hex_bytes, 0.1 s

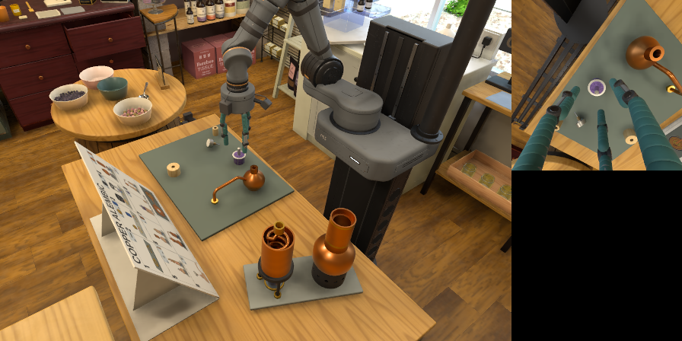R -45 705 921, 0 100 0, 45 0 -89, 69. Base. Camera 1641, 1 67 74, 100 -1 0

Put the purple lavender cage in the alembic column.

7F97FF82D800800800751800800800
